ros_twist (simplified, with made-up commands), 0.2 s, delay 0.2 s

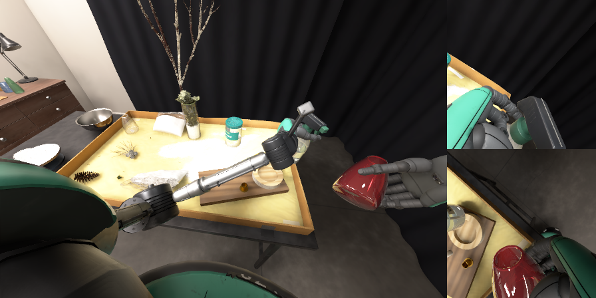R 372 -206 304, -11 88 -47, 27 -43 -86, 68, tips 16 6 124, 21 87 126, 4 91 125, -13 88 122, -28 85 109. L 538 -96 297, 56 -77 -32, -80 -60 6, 41, tips 15 -8 124, 14 -82 125, 6 -45 63, -10 -43 56, -22 -42 51. Base. Head 20 44. Camera 79 28 592, 67 25 -70, 34 -94 0

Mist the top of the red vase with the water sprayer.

right_twist: {linear: {x: 0.000, y: 0.000, z: 0.000}, angular: {x: 0.00, y: 0.00, z: 0.00}}
right_gripper: {position: 0.053}
right_thumb: {thumb_x: 0.000, thumb_y: 0.000, thumb_z: 0.000}
right_index: {index_x: 0.000, index_y: 0.000, index_z: 0.000}
right_middle: {middle_x: 0.000, middle_y: 0.000, middle_z: 0.000}
right_ring: {ring_x: 0.000, ring_y: 0.000, ring_z: 0.000}
right_little: {little_x: 0.000, little_y: 0.000, little_z: 0.000}
left_twist: {linear: {x: 0.000, y: -0.012, z: 0.001}, angular: {x: -0.01, y: -0.01, z: -0.02}}
left_gripper: {position: 0.026}
left_thumb: {thumb_x: 0.000, thumb_y: 0.000, thumb_z: 0.000}
left_index: {index_x: 0.000, index_y: 0.000, index_z: 0.000}
left_middle: {middle_x: 0.000, middle_y: 0.000, middle_z: 0.000}
left_ring: {ring_x: 0.000, ring_y: 0.000, ring_z: 0.000}
left_little: {little_x: 0.000, little_y: 0.000, little_z: 0.000}
cmd_vel: {linear: {x: 0.000, y: 0.000}, angular: {z: 0.00}}
head: {pan: 0.00, tilt: 0.00}
